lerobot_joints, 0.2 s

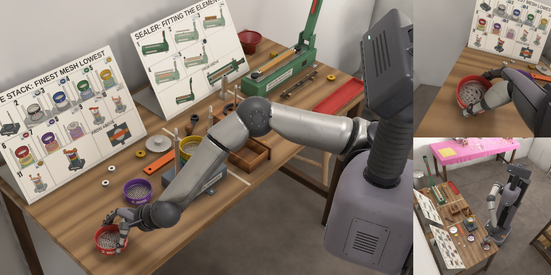R joints 108 -12 38 74 65 46 -19, 614 124 37, 36 42 -83, 76 -65 1, 75, tips 13 -5 105, 20 83 105, 6 82 105, -9 34 50. Torso joints 701. Base. Camera 89 766 1054, 30 -70 -65, -92 -40 1
{"j1.pos": 108.3, "j2.pos": -11.8, "j3.pos": 38.5, "j4.pos": 74.0, "j5.pos": 65.1, "j6.pos": 46.4, "j7.pos": -19.1, "grip.pos": 93, "thumb_x.pos": 13.1, "thumb_y.pos": -4.9, "thumb_z.pos": 104.9, "index_x.pos": 20.3, "index_y.pos": 82.7, "index_z.pos": 105.3, "middle_x.pos": 5.7, "middle_y.pos": 82.0, "middle_z.pos": 105.2, "ring_x.pos": -8.6, "ring_y.pos": 34.4, "ring_z.pos": 49.6, "t1.pos": 700.9, "forward.pos": 0.0, "left.pos": 0.0, "turn_left.pos": 0.0}

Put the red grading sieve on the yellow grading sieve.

{"j1.pos": 116.2, "j2.pos": -7.8, "j3.pos": 40.3, "j4.pos": 84.5, "j5.pos": 67.9, "j6.pos": 51.7, "j7.pos": -15.1, "grip.pos": 74, "thumb_x.pos": 13.7, "thumb_y.pos": 27.7, "thumb_z.pos": 105.8, "index_x.pos": 19.1, "index_y.pos": 63.5, "index_z.pos": 106.5, "middle_x.pos": 5.3, "middle_y.pos": 64.6, "middle_z.pos": 104.1, "ring_x.pos": -8.6, "ring_y.pos": 35.3, "ring_z.pos": 48.1, "t1.pos": 701.0, "forward.pos": 0.1, "left.pos": -0.1, "turn_left.pos": 0.0}
